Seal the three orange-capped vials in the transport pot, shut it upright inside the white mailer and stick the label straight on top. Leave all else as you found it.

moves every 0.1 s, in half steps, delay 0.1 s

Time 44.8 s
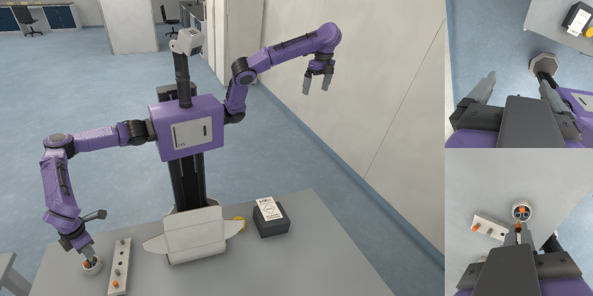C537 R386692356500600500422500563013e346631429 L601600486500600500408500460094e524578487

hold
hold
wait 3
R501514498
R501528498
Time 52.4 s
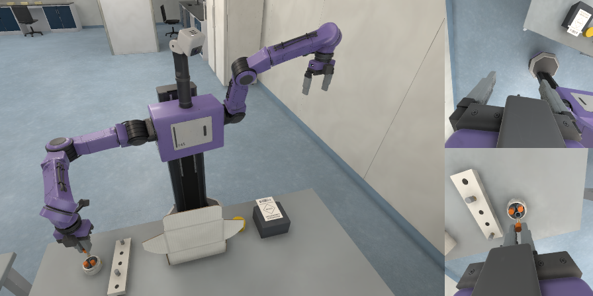C537 R381692360500600500401500486013e341639434 L601600486500600500408500460094e524578487

R500536500
R500534500
R500530500
R500524500
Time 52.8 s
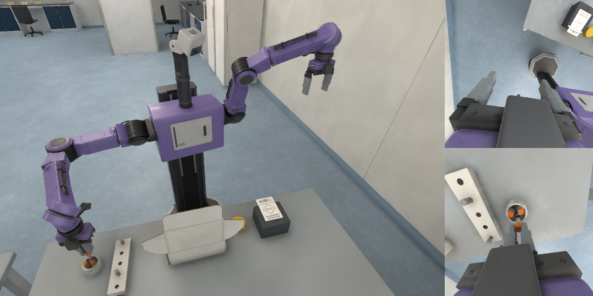C537 R381696360500600500401500486013e341640434 L601600486500600500408500460094e524578487

hold
R500506500
hold
hold
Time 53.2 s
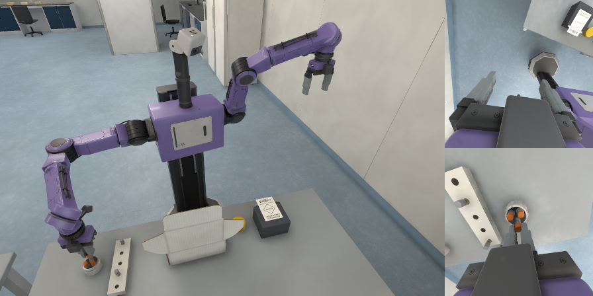C537 R381700360500600500401500486013e341640434 L601600486500600500408500460094e524578487

R500516500
R500530500
R500534500
R500522500
hold
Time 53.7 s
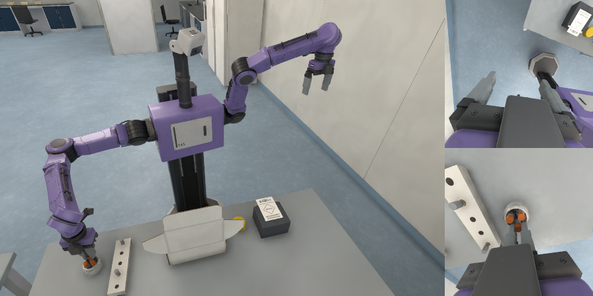C537 R381704360500600500401500486013e342640433 L601600486500600500408500460094e524578487

R500502500500500500510
R502500501500500500508
hold
hold
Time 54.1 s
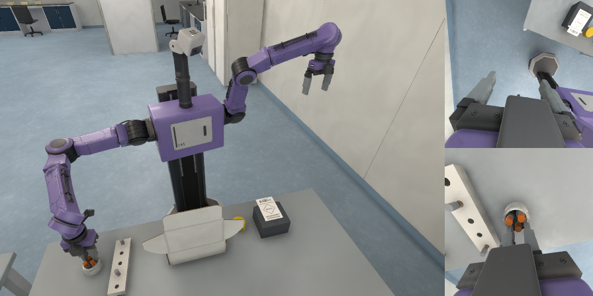C537 R381705360500600500401500486023e342640433 L601600486500600500408500460094e524578487

R500494500
R503462502
R512428507498500499508
R540412523498498499500
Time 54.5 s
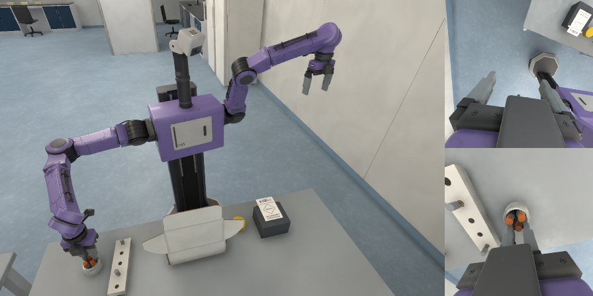C537 R381704360500600500401500486021e342640433 L601600486500600500408500460094e524578487

R569422541499496497513
R594434553499494497500
R604442559499494495508
R608446561499494495500
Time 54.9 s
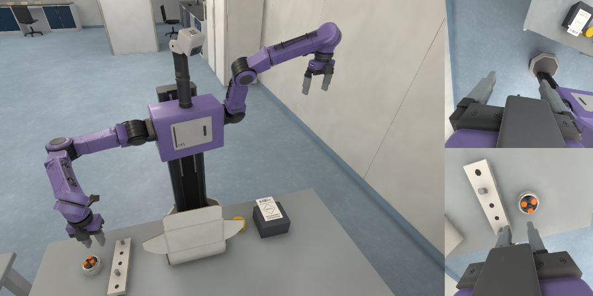C537 R391690366501600499401501484035e341639434 L601600486500600500408500460094e524578487

R608448561499492495507e516466481
R608448561499492495500
R610446562499492495507
R610446562499494495500
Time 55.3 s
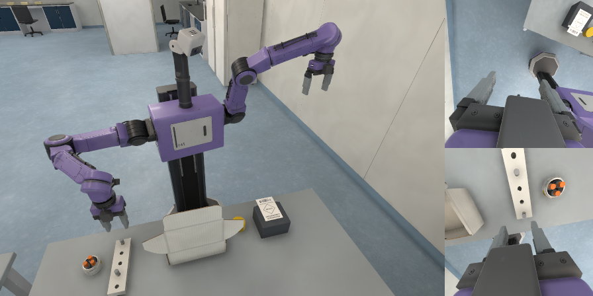C537 R410680376504600497402503480050e344633431 L601600486500600500408500460094e524578487

R608446561499494495507
R608446561498494492500
R611446560498492492507
R612450559497490494500e561428475
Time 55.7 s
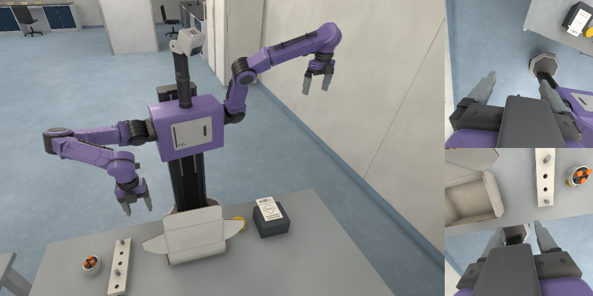C537 R428671387507600496403506476064e350621427 L601600486500600500408500460094e524578487

R614454558499488495505e571428474
R618462556496482495500e578434474
R624472550494476494503e590438474
R628484543491468495500e599448470
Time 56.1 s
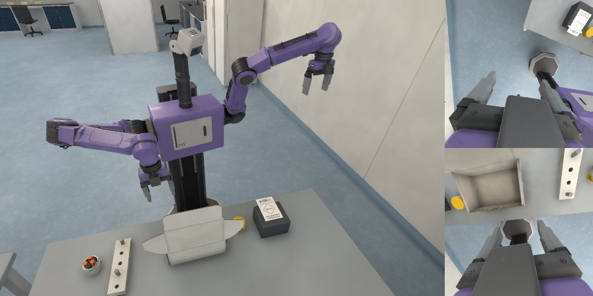C537 R448662397510599494405508469076e362608423 L601600486500600500408500460094e524579487

R630498535490460497500e608460466
R633510527489452498500e614474465
R634522521487446499500e619488463
R633532515487442499500e619504463
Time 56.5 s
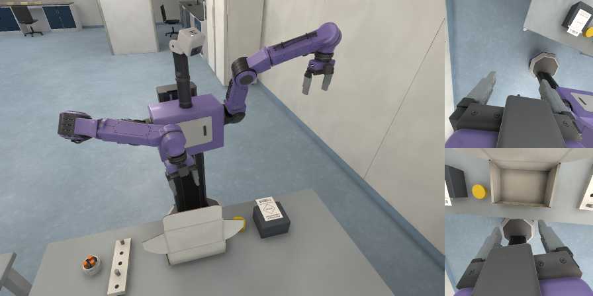C537 R467660403512599491412506452079e380600417 L601600486500600500408500460094e524579487

R630542512487438499500e619518463
R622556505489434503500e616536464
R615570498492432505500e615552466
R602586493497428510500e610568467
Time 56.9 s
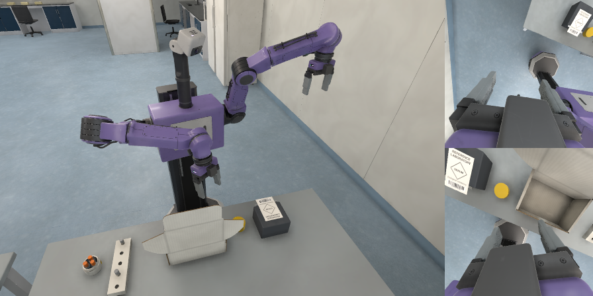C537 R492667405514598488438500422079e401602411 L601600486500600500408500460094e524578487

R590598488500428512500e605582471
R577608483503428515500e597592478
R566616479506428517500e598598488
R558620476508428518500e594602497
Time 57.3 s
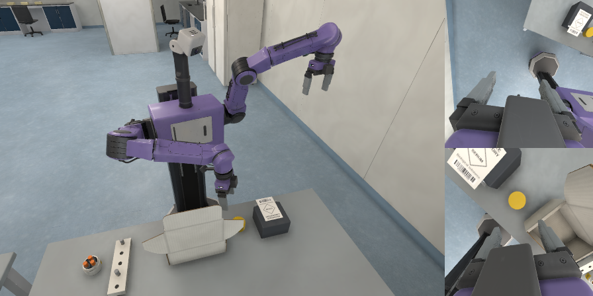C537 R507680404512599493471496404079e420615406 L601600486500600500408500460094e524578487

R553614478508432518500e587598510
R537582485505454512500e563572511
R518542492501476505500
hold
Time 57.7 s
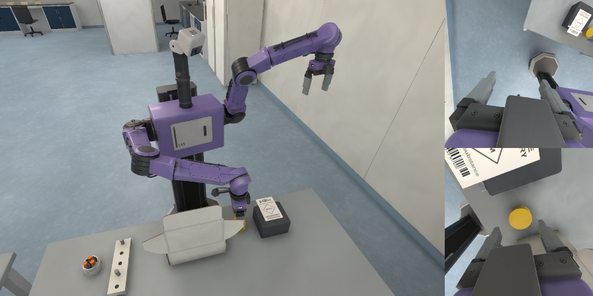C537 R517702400500600501515501401079e435631407 L601600486500600500408500460094e524578487

hold
hold
hold
hold
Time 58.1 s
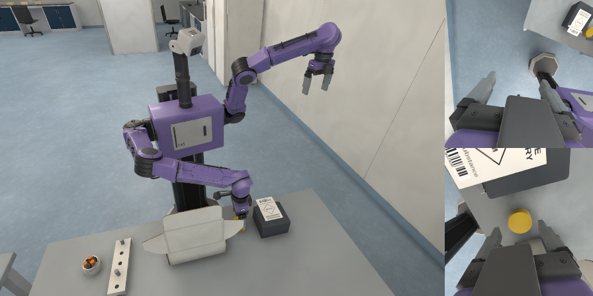C537 R518703399500600500519500402079e436632407 L601600486500600500408500460094e524578487

hold
R501522498
R502542497
R502554497
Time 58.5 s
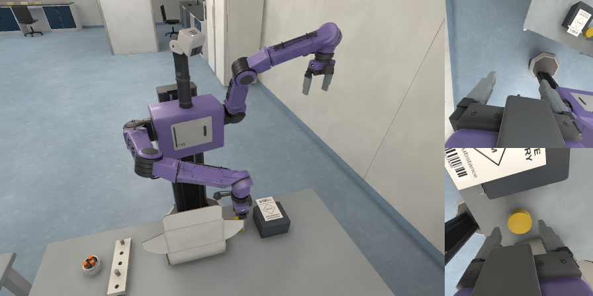C537 R518704399500600500519500402079e436632407 L601600486500600500408500460094e524578487

R501546498
R500528500
hold
hold
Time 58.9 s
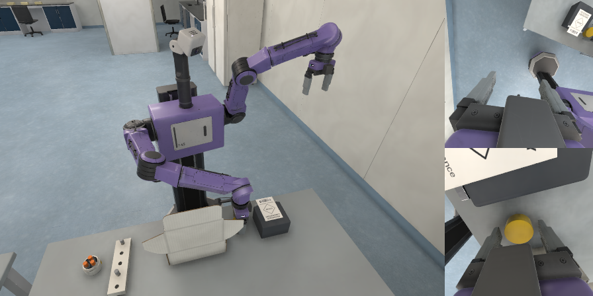C537 R518712399500600501519501402079e437636407 L601600486500600500408500460094e524578487

hold
R500500500500500500471
hold
hold
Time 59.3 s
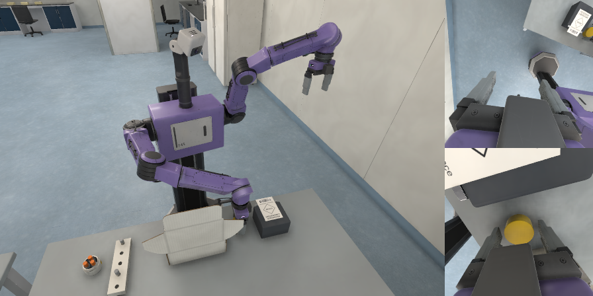C537 R518712399500600500519500402079e437636407 L601600486500600500408500460094e524578487

hold
R498478499
R498440499500500500492e489474498
R485406498e474454494
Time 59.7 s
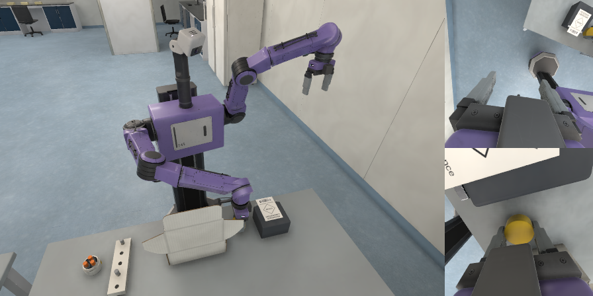C537 R518712399500600501519501402057e437636407 L601600486500600500408500460094e524579487

R462392501500496500500e453440489
R433396500499494502500e429436483
R408406499499492502500e404440481
R393416497502492501500e390450482
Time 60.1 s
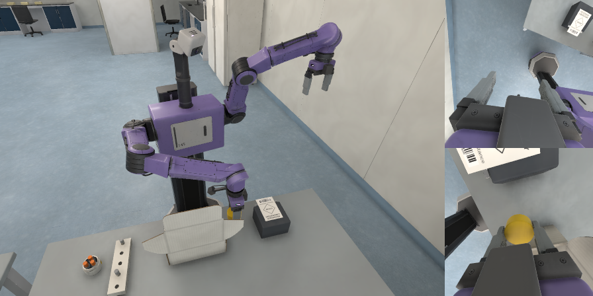C537 R511693399500600499521499402057e430627406 L601600486500600500408500460094e524578487

R385420498502492501500e383452489
R382422496502490501500e384458497
R379426496501490503500e381466504
R377432492501490503500e380476511
